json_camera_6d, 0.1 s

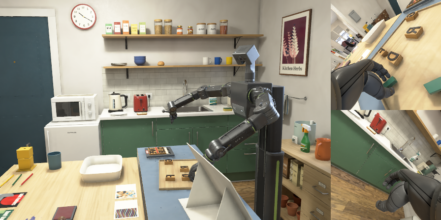R 59 107 2485, 3 95 30, 10 -30 95, 38, tips 13 14 104, 20 64 105, 5 64 105, -9 34 55, -18 33 50. L 162 355 1390, 2 99 17, 97 2 -23, 24, tips 13 -21 105, 20 -57 106, 5 -57 105, -8 -34 55, -18 -33 50. Base. Camera 610, -1 -99 -16
{"right": {"position": [0.059, 0.107, 2.485], "rotation": [-0.994, 0.000, 0.108, 0.103, -0.302, 0.948], "gripper": 0.038, "thumb": [0.013, 0.014, 0.104], "index": [0.020, 0.064, 0.105], "middle": [0.005, 0.064, 0.105], "ring": [-0.009, 0.034, 0.055], "little": [-0.018, 0.033, 0.050]}, "left": {"position": [0.162, 0.355, 1.390], "rotation": [0.230, -0.165, 0.959, 0.973, 0.022, -0.230], "gripper": 0.024, "thumb": [0.013, -0.021, 0.105], "index": [0.020, -0.057, 0.106], "middle": [0.005, -0.057, 0.105], "ring": [-0.008, -0.034, 0.055], "little": [-0.018, -0.033, 0.050]}, "base": [0.000, 0.000, 0.000]}

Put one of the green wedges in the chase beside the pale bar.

{"right": {"position": [0.059, 0.107, 2.484], "rotation": [-0.994, 0.000, 0.108, 0.103, -0.302, 0.948], "gripper": 0.038, "thumb": [0.013, 0.013, 0.105], "index": [0.020, 0.064, 0.105], "middle": [0.005, 0.064, 0.105], "ring": [-0.009, 0.034, 0.055], "little": [-0.018, 0.033, 0.050]}, "left": {"position": [0.162, 0.356, 1.390], "rotation": [0.230, -0.164, 0.959, 0.973, 0.023, -0.229], "gripper": 0.022, "thumb": [0.013, -0.024, 0.105], "index": [0.020, -0.054, 0.106], "middle": [0.005, -0.055, 0.105], "ring": [-0.008, -0.034, 0.055], "little": [-0.018, -0.033, 0.050]}, "base": [0.000, 0.000, 0.000]}
